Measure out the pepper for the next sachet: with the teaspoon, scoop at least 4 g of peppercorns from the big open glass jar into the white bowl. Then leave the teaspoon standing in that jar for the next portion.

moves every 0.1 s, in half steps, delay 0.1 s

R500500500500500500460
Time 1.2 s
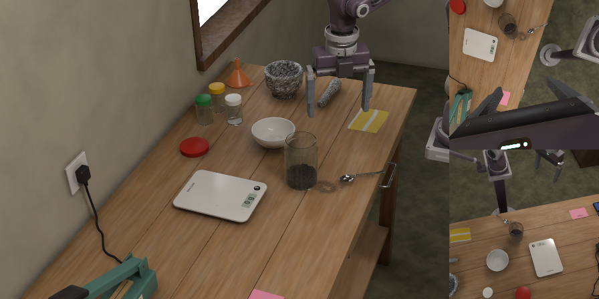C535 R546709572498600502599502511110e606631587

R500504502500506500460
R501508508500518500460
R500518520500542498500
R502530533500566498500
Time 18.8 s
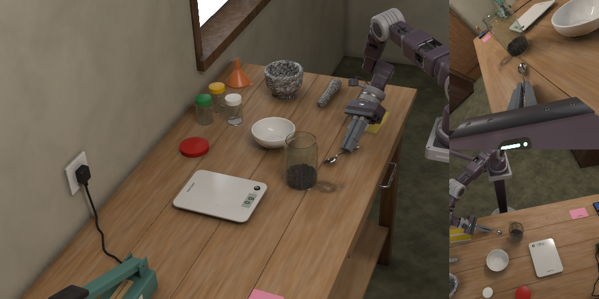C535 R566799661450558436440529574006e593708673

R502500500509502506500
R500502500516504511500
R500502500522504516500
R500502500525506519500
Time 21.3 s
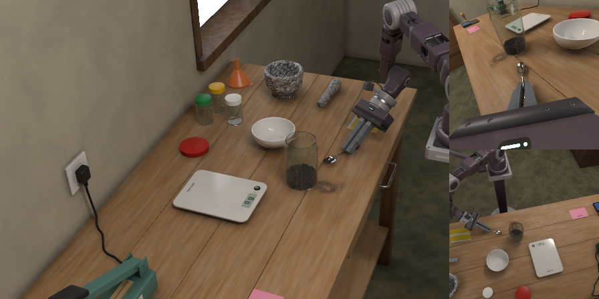C535 R566800661436562454441500581006e600700675

R496440497508500491500
R495424495513500482500
R491416492519498473500
R488414490522498469500
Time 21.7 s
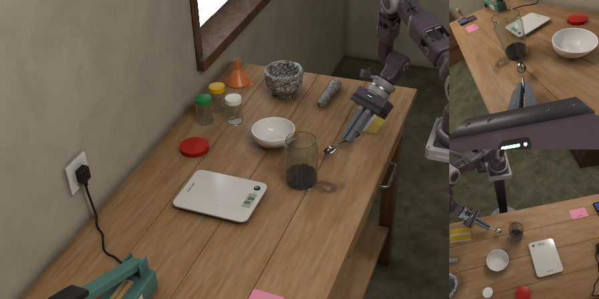C535 R565786660443572460442499581006e595681667

R484412489522498467500
R484412487522498465500
R480416484524498466500
R477420482524498466500
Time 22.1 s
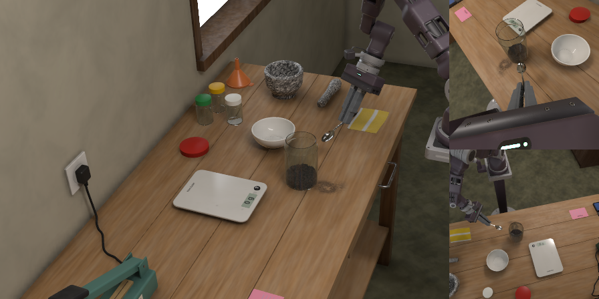C535 R562769658462589473440499580006e584658644

R471424479524498466500
R470430476524498466500
R466432476524500466500
R464436473524500468500
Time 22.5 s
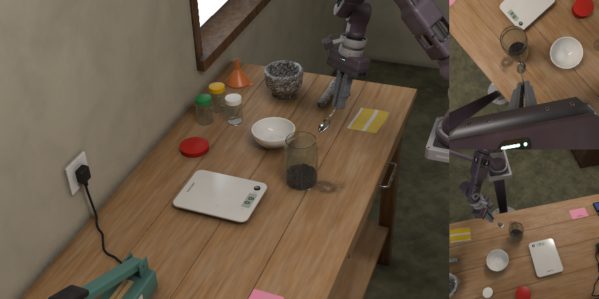C535 R556754653484598489440500580006e577647617

R460440471526498466500e466500380
R461446469526498466500e463514388
R457458468526498466500
R454470463526500466500
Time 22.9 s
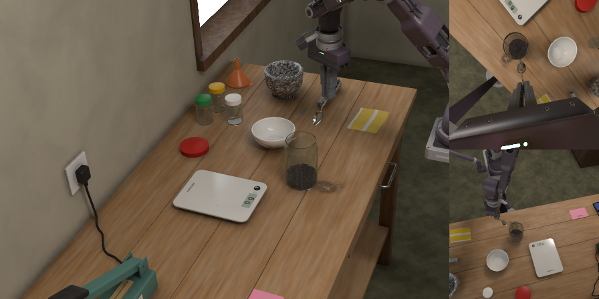C535 R549743647506600506439499579006e571648595

R450486461526500466500
R448498458524498466500
R454506463521498471500
R461508469518500477500
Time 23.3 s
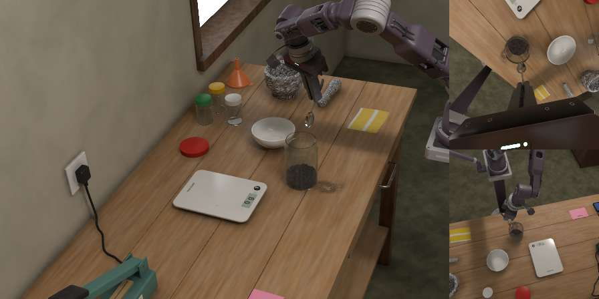C535 R539741639528593522438499579006e561660581

R474506477513500484500
R482506485506500489500
hold
hold
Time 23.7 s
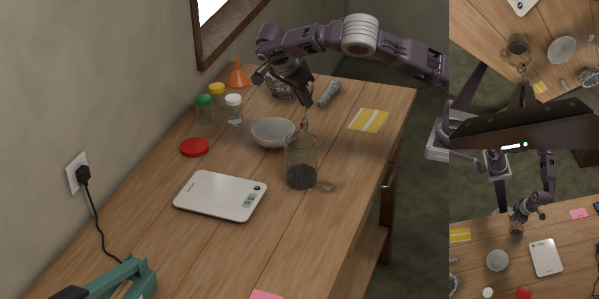C535 R535742636535589528438500579006e557667577

hold
hold
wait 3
R500530500508500491500
R498564500515500482500
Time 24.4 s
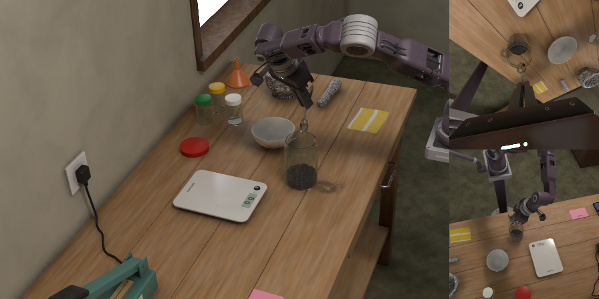C535 R535744636537588529438500579006e556668577

R498594498516500480500
R500606500510498488500
R500614500505498495500
R498614498
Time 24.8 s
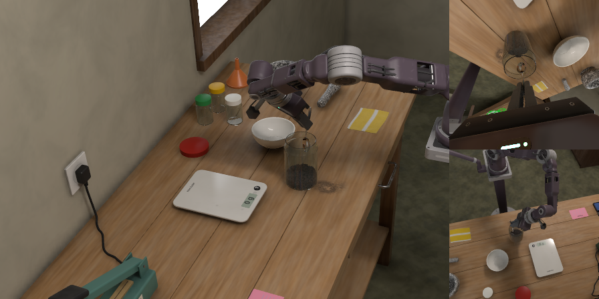C535 R535764636545581536438500578006e548686574

R496594497497500504500
R496568497494500509500
R492536497489500516500
R489518492484500524500
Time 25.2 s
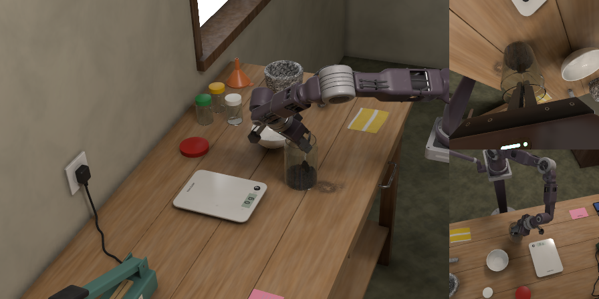C535 R534779635541585534438499578006e546693575

R488508490479500527500
R488506490479500529500
R488508490477500526500
R489508492479500527500
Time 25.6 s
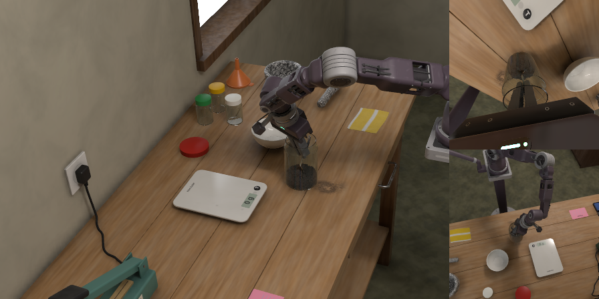C535 R532781633525595521438499579006e548682580

R491506492482500523500
R493500495484502520500
R494484497488504510500
R500466500491506505500
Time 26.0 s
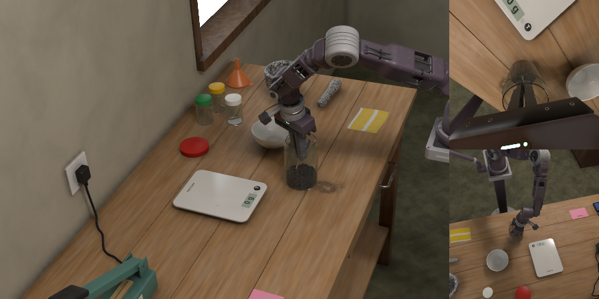C535 R530781632512599510439500579006e550675587

R506456503488506508500
R512454510483504517500
R516456513477502526500
R518462513474502530500
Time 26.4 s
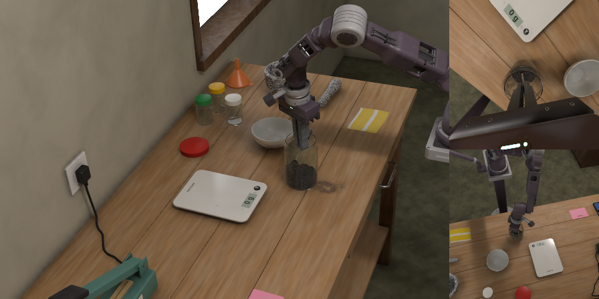C535 R532772633502600499441502581006e556664596

R516466513477500526500
R512470510480500523500
R513480508479500525500
R514488511476500530500
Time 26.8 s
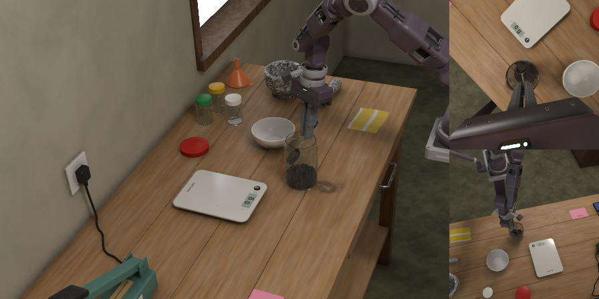C535 R535766636484598484441503581006e565655611

R518492513474500532500
R518494515474500532500
R520496516474500534500
R518496515474500534500
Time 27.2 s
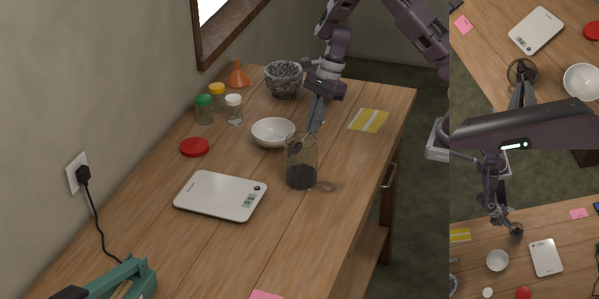C535 R539765638463587468440504580006e576654631

R516494513474500534500
R512492510474500534500
R509488506474500534500
R505486505474500534500
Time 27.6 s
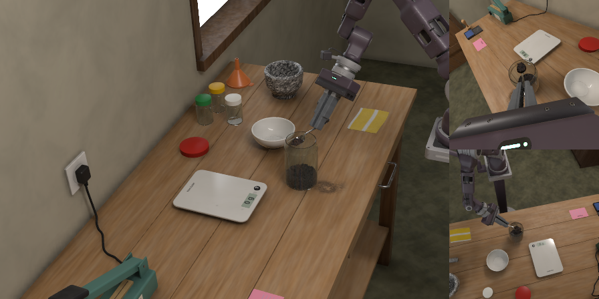C535 R541764640445570454439504579006e585661648

R499484516477502528500
R494486535484506522500
R489492563492510513500
R487502585497514504500
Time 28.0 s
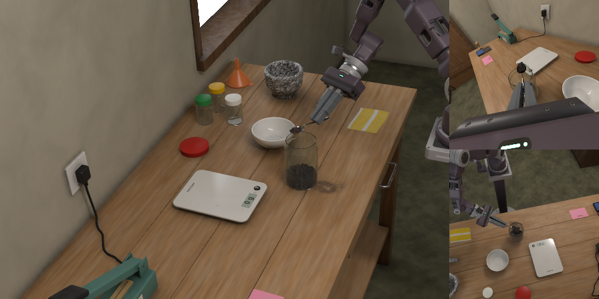C535 R540761647434555449441505581006e591668658

R485518595501516496500
R485534595505518493500
R485544595505518493500
R485548595505518493500
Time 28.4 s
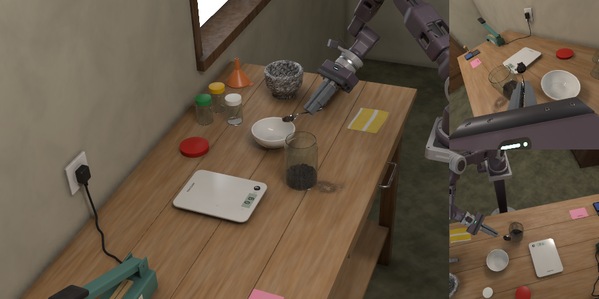C535 R537766665431557456450505586006e591676663

R485552597505518493500
R484550591505518493500
R486542577505514495500
R488530557505512495500
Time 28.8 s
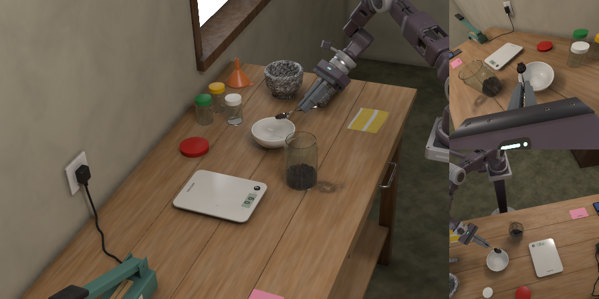C535 R534775682429561464459506591006e590688668

R494518532
hold
R500502502
hold
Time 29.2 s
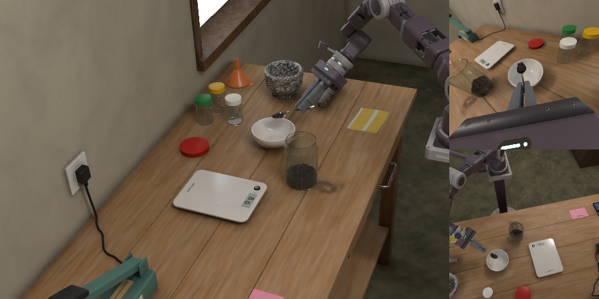C535 R534778686429562468462505592006e590690669

hold
hold
hold
R500506500505500495500
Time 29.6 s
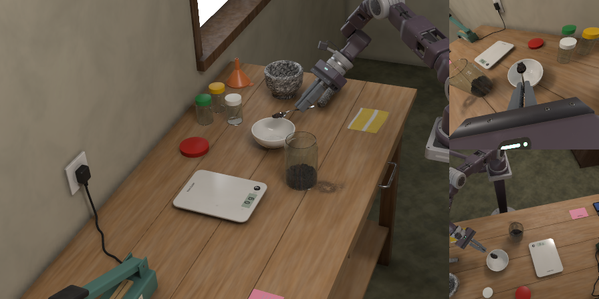C535 R534778686429563468462505592006e590690669

R500514500510498488500
R498516500518498479500
R498514498525498474500
R496502497528500470500e439448441
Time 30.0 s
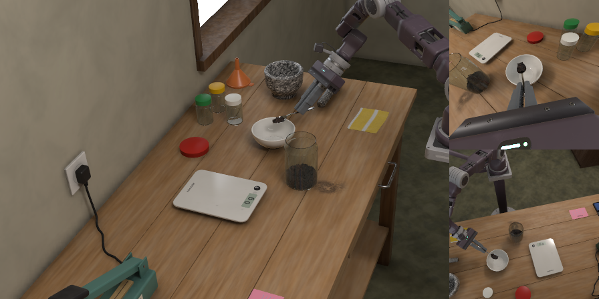C535 R533780686437574474461499592006e584685664

R497490495528500468500
R495480495528500468500
R493480493528498468500
R491480492528500468500
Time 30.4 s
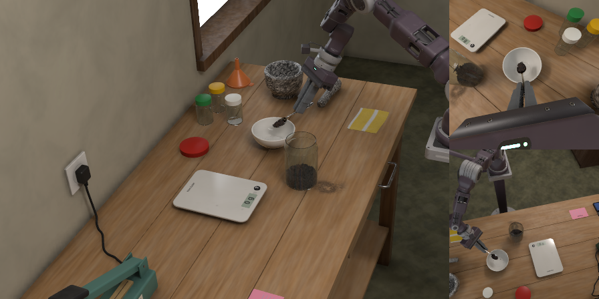C535 R533778685455588490460490591006e572675650

R489482492528500468500
R490484490530500469500
R488486490530500469500
R486488487528500468500
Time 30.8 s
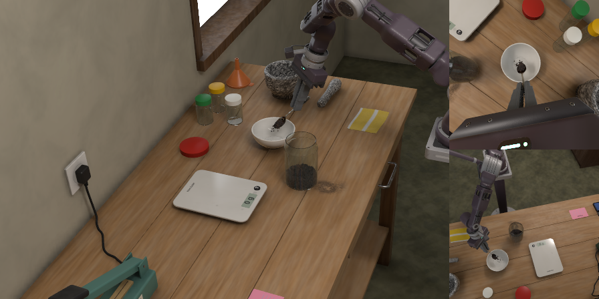C535 R531774683474596508456481588006e560672631

R486490487528500470500
R484492487528500470500
R484496485530500469500
R484500485530500469500
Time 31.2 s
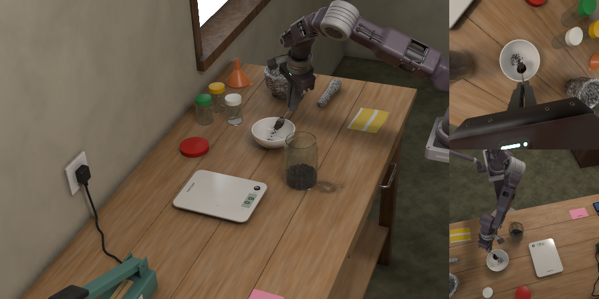C535 R528773681494596527452474584006e550679612

R482502485530500471500
R482504485528500470500
R482502485528500470500
R485496481525500472500
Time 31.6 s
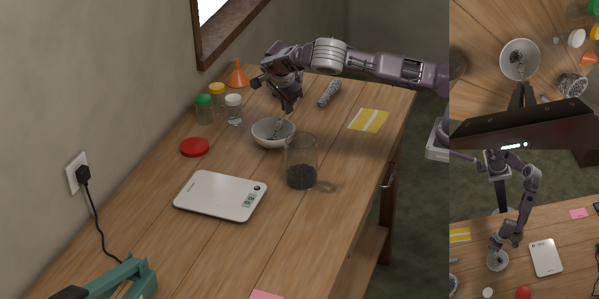C535 R524773678514588545446469578006e543693597

R490484476521500475500
R500452465507498481500
R510420455494498489500
R518406444485500491500
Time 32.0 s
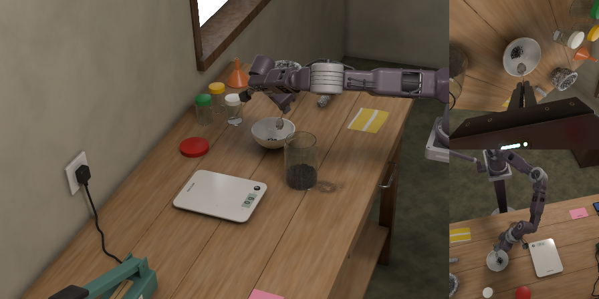C535 R524764671524582551441471575006e543694588

R519408438481500491500
R520412434478500488500
R522418433476500488500
R523438425478500488500
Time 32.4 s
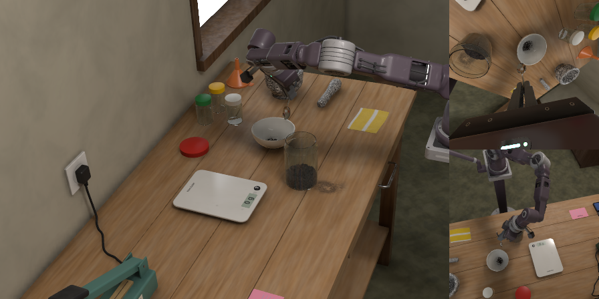C535 R528746659530587540439485578006e548680586

R525460417481500491500
R528484410483500491500
R530500410485500493500
R525508427489500494500
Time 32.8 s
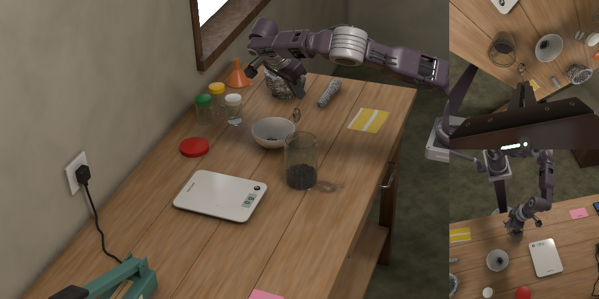C535 R533742642535588532438496579006e553672578

R517508450492500497500e509496471
R508504475
hold
R500500498498500500500
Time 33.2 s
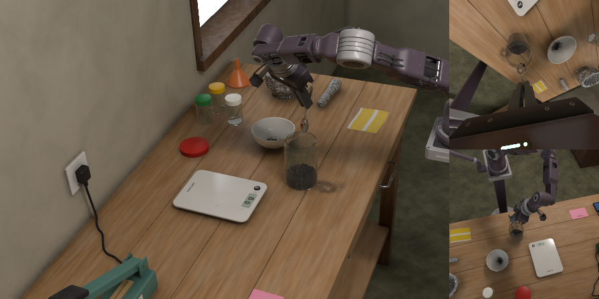C535 R535742635536589529438499579006e555672573

hold
hold
R500534502505500495500
R500566502510500488500
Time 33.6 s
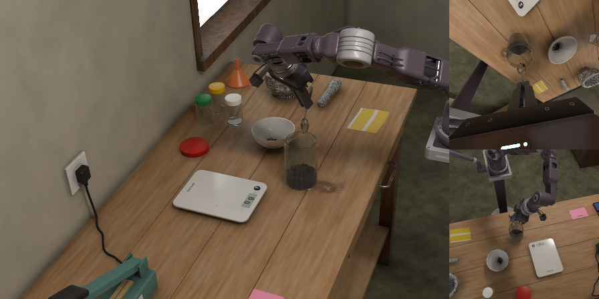C535 R535744635537588529438500579006e554673573

R500596500511500486500
R498604500508500489500
R498614500
R498614500
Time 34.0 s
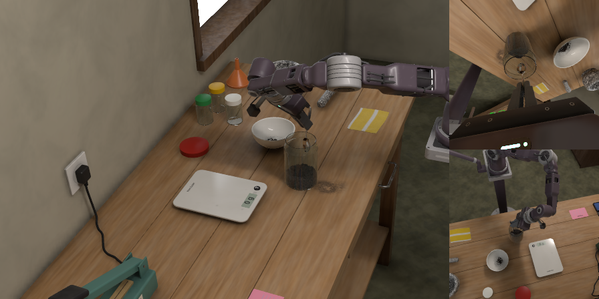C535 R535764636544583534438500579006e547689572

R498594498497500504500
R496568497494500509500
R493538495489500516500
R489518492484500524500
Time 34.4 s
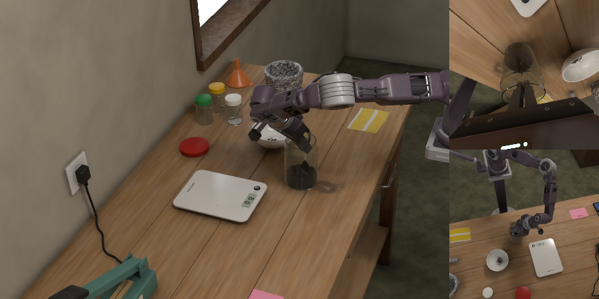C535 R534779635540586531439500579006e545696573

R488508490479500527500
R488506490479500529500
R488508490479500527500
R487506492479500527500
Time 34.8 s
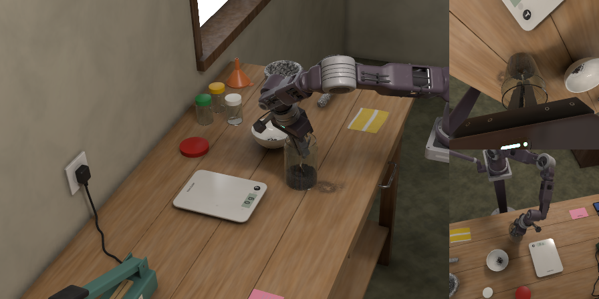C535 R532781633523595518438500579006e547686578

R489506492479500525500
R493500495482502519500
R496484497488506510500
R500466500493508505500
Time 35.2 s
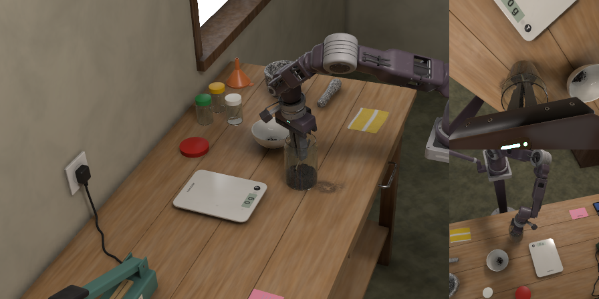C535 R531781632511599507440501580006e549678585

R506456503488506508500
R511454508483504517500e527444543
R516458513477504526500
R518462513474502530500
